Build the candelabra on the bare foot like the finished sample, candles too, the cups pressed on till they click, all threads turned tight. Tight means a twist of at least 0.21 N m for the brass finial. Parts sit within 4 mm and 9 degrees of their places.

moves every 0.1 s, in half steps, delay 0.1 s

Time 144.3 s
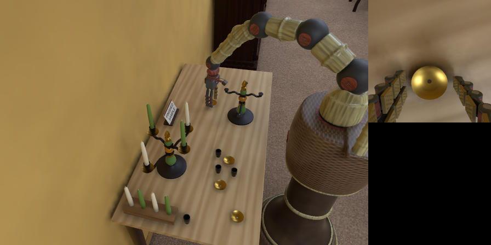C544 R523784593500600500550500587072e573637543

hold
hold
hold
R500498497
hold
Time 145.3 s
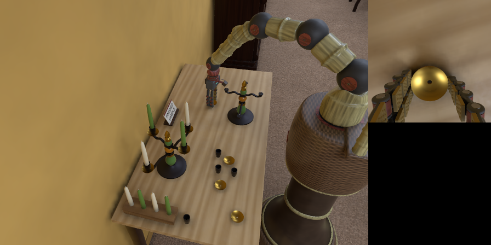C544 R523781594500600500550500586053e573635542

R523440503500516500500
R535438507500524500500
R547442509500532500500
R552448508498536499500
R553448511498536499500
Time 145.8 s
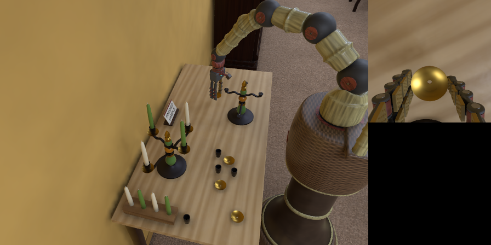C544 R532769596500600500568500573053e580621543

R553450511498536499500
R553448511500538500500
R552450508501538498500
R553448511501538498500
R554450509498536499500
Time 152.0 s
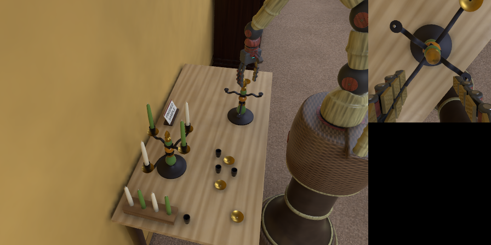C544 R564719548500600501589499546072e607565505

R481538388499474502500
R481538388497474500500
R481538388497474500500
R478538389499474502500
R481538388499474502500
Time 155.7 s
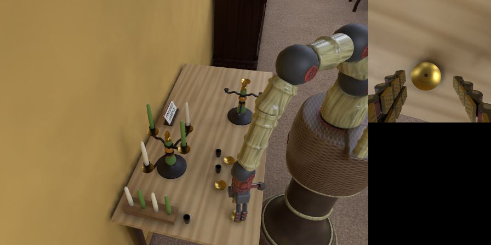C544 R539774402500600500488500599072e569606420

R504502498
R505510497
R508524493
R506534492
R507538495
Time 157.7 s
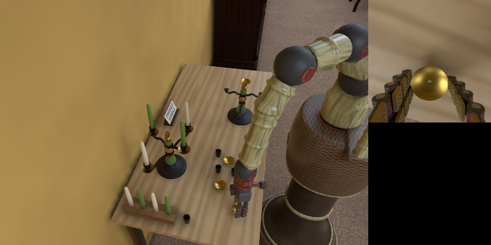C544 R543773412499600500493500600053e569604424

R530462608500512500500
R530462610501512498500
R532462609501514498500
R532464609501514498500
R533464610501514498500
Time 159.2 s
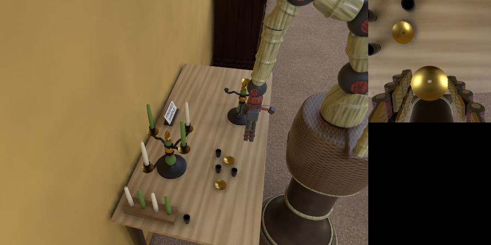C544 R564746497500600499529501596053e587576487

R531462613503514500500
R532462612503512500500
R531462613501512498500
R531464613502514497500
R531464613502514497500
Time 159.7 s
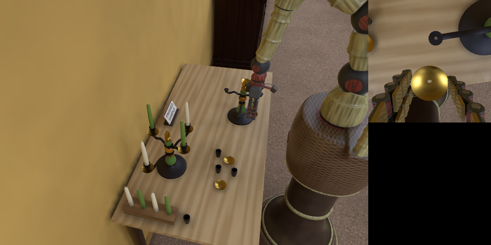C544 R570738523499600499539501592053e600571502

R529464609503514500500
R526464602501512498500
R522470589501510498500
R518476570502508497500
R511484547503506500500
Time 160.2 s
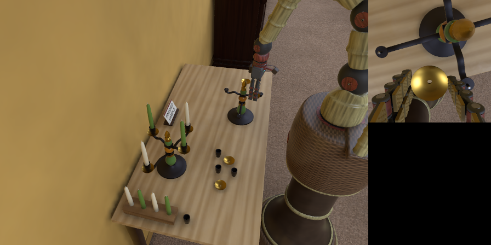C544 R576731547500600499548501588053e608569511

R507490526
hold
R502496501
R501496498501500498500
hold
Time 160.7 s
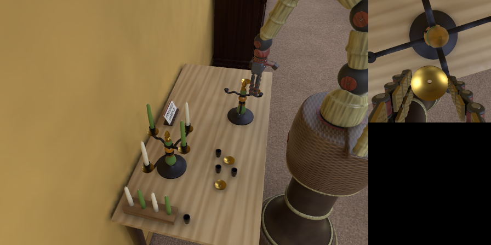C544 R577730551500600500549500587053e609569512

hold
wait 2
R501496496
R501496493
hold
hold
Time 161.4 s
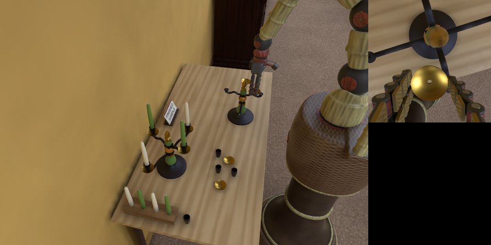C544 R577730551500600500549500587053e609569512

hold
R519498508
R536498516
R547500521
R544502522
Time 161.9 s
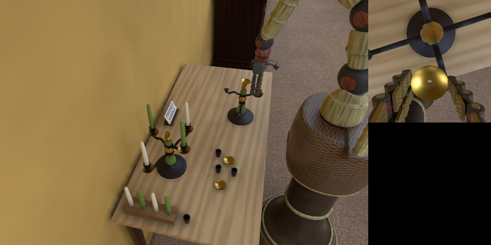C544 R581730553500600500549500587053e612569514

R532504515
R518506506
R507506501
R502508497
R501510496
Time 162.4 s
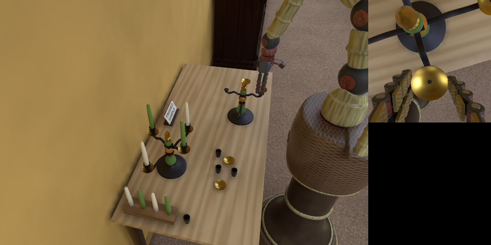C544 R586733556500600500549500587053e613570517

R502512497
hold
hold
hold
hold
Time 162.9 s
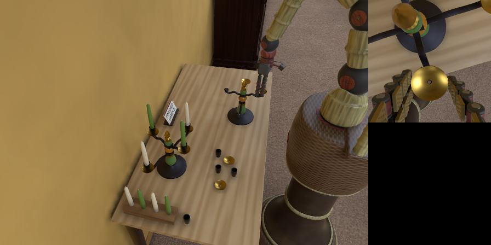C544 R587735556500600500549500587053e612572518

R501504496
R500510497
R501510498
R501502498500500500516
R502500497
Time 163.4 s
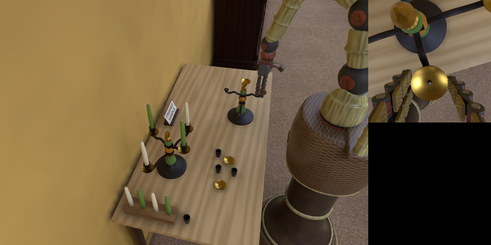C544 R586736556500600500549500587053e612573519

hold
hold
hold
hold
hold
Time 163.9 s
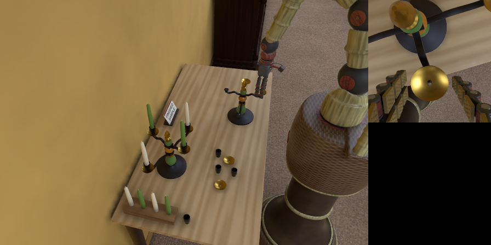C544 R587737556500600500549500587069e612573519

hold
R501486496
R499474492
R489462476
R476458456500496500503
R462470432500494500500
R454490413500494500500
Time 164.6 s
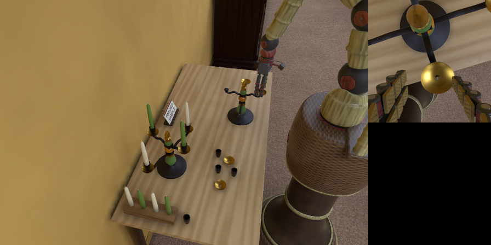C544 R582729548500600500547500588069e612567510

R450510405499494502500
R447522405499492502500
R447532405499492502500
R450538405499492502500
R450538405499494502500
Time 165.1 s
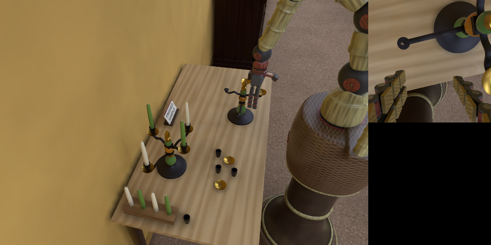C544 R570735526501600501542499591072e600570500

R450538405499494502500
R450540405499492502500
R450540405499492502500
R449540406498492503500
R449538406496492502500
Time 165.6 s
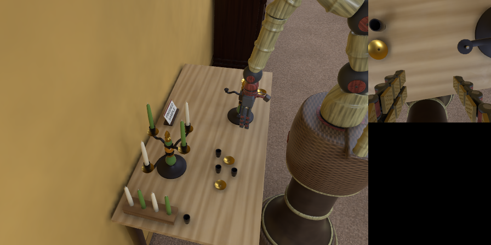C544 R557745502501600501536498593072e585577488

R449538406496494502500
R449540406499494502500
R450540408499492502500
R450540408499492502500
R449538409498494503500
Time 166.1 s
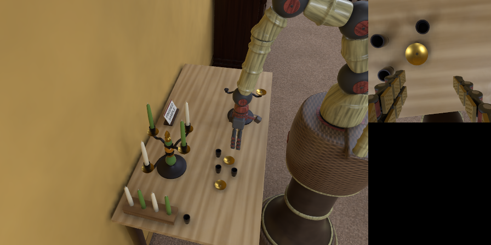C544 R544756477501600501530499595072e572587472

R449538409496494502500
R449538409497492500500
R449540409499492502500
R451538413499494502500
R458534421498494503500
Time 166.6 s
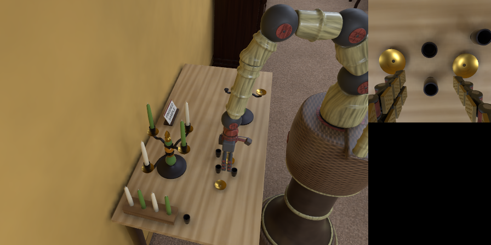C544 R531766453501600501524499597072e562599455

R467530436496494502500
R474526452
R482518471499498502500
R491510485
R498502493
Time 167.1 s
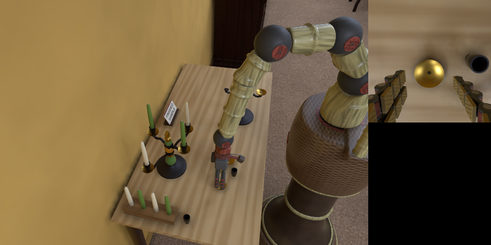C544 R524774440500600501521499598072e559606447

hold
hold
Re482500501
hold
hold
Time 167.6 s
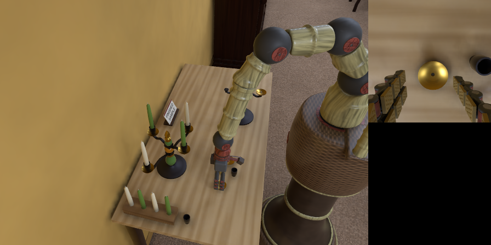C544 R524774439500600500521500598072e558606447

R503502502
R506510505
R508524506
R508536506
R506538505
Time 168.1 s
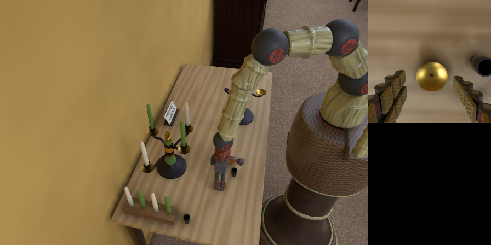C544 R524778440500600500521500598072e556610447

R503532502500500500476
R502520501
R504510501
hold
hold
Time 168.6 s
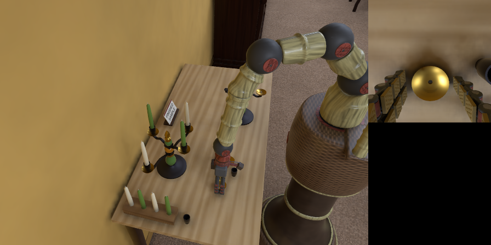C544 R524785440500600500521500598071e554615447

hold
hold
hold
hold
hold
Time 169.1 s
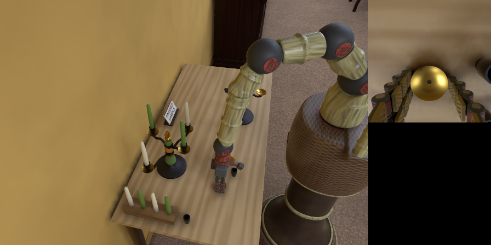C544 R524785440500600500521500598053e554615447

hold
R502496504
hold
hold
R503496502
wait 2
R503484502
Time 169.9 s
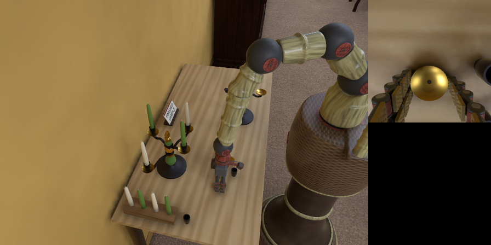C544 R524785441500600500521500598053e554615447

R503468505
R502446517
R504430534500502500500
R507426559500504500500
R509434583500506500500
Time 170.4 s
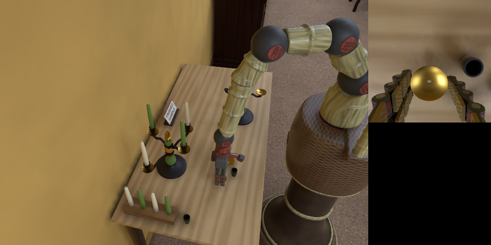C544 R525771447500600500522500597053e559603453

R509446599500506500500
R508454606500508500500
R509460609501508498500
R509460609501508498500
R509460609501508498500
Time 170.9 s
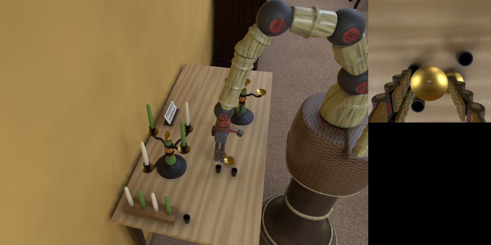C544 R526759477500600499529501596053e564593472

R510458610503508500500
R510458610503506500500
R510460610503508500500
R510460610501508498500
R507460610501508498500
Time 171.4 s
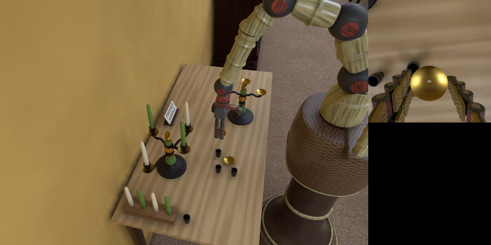C544 R528750502500600499535501594053e572587490

R507458610502508501500
R507460610502508501500
R509458611503506500500
R510460610501506498500
R509460609501508498500
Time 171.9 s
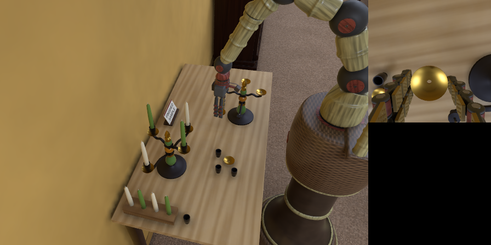C544 R529739533500600499541501591053e579583504

R509460609501508498500
R508460606503508500500
R509462599503506500500
R507470582503506500500
R505478565502504501500
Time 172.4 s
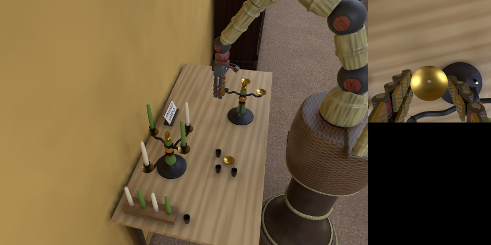C544 R530731556500600499546500589053e585583515

R505488539
R504492521500502500500
R502496507
R500496500
R501496496503500500500
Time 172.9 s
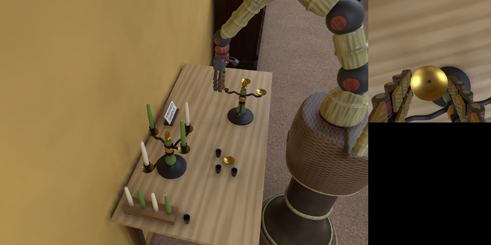C544 R531730563500600499548501588053e586584518

hold
R502496497
hold
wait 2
R501496496
hold
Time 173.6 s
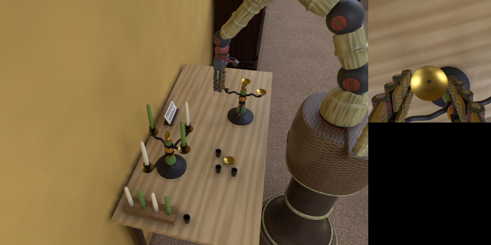C544 R531730563500600500548500588053e586583517

R501496496
hold
hold
R519498508
R538498517
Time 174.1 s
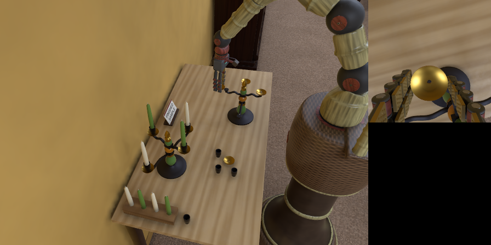C544 R532730563500600500548499588053e586583517

R548500523499500502500
R544500522
R533504516
R517504508
R507506501501500498500
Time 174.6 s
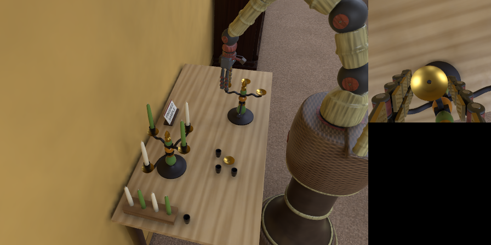C544 R541732568500600499548501588053e590583521

R502508497
R501510496
R502510497
R502506497
hold
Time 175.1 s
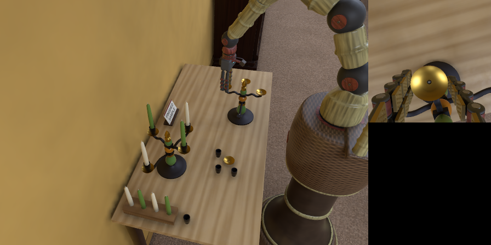C544 R541735568500600500548500588053e589585522

hold
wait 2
R501502498
R501510498
hold
R501502498500500500516
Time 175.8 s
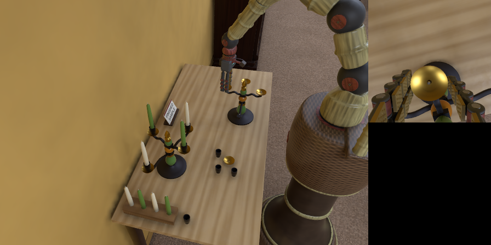C544 R541737568500600500548500588053e589586523

R502500497
hold
hold
hold
hold
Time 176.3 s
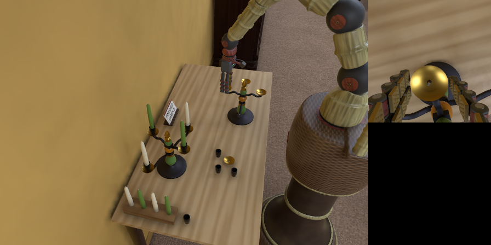C544 R541737568500600500548500588067e589586523

hold
hold
hold
R501486496
R500474490
R498460473500498500500
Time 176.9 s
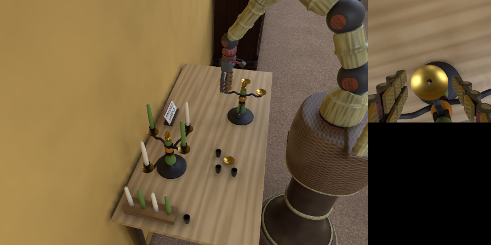C544 R541734567500600500548500588069e589585522

R500458452500496500503
R498472425500494500500
R497492404500494500500
R495516397500494500500
R495532399500492500500
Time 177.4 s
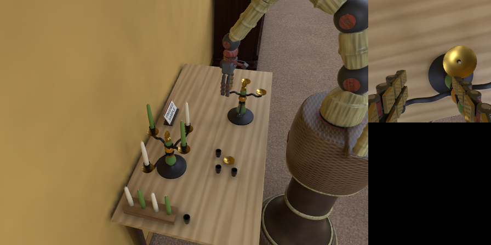C544 R540732546500600500543500590072e590578510

R497546401498492499500
R497552404499494502500
R500556403499494502500
R500556403499494502500
R499554405499492502500
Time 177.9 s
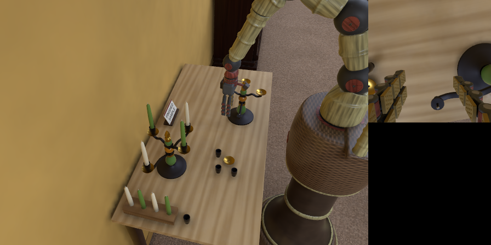C544 R539747521500600501538499593072e581582501

R499554405499492502500
R497554406499494502500
R497556406497494500500
R497556406497492500500
R497556406499492502500
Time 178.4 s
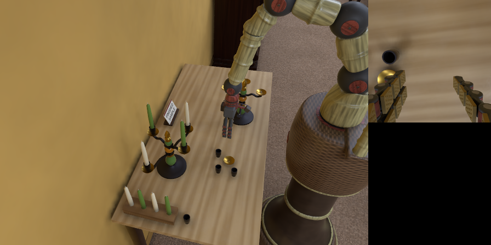C544 R539760499500600500532500595072e570592490

R498552412499494502500
R499548418499494502500
R496538433499496502500
R500530449499496502500
R500518467
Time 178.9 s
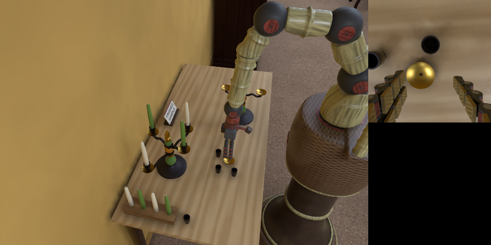C544 R538773479500600500527500596072e562601477

R504510482
R501500493
hold
hold
hold
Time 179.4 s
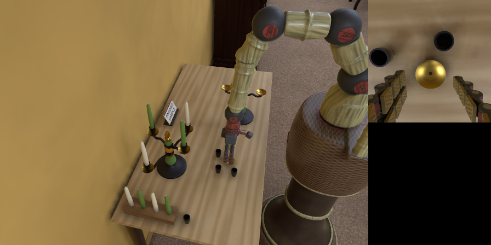C544 R538774477500600500527500596072e561603475

hold
R502498501
R502498504
R502498504
hold
hold
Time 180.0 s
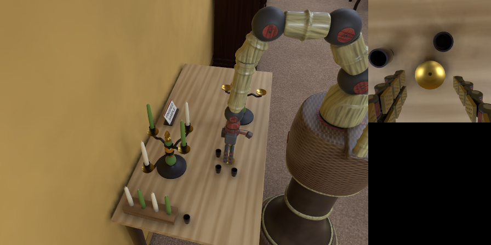C544 R538774477500600500527500596072e561603476

R502504501
R503512502
R504526501
R504536501
R504536501
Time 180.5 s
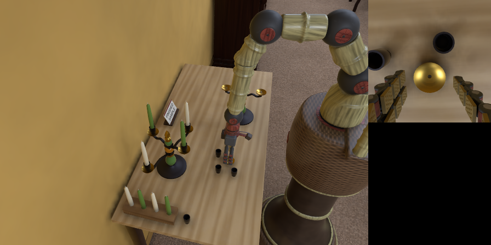C544 R538779477500600500527500596072e559608476

R502530501500498500476
R502518501
R504510501500500500500
hold
R504498501
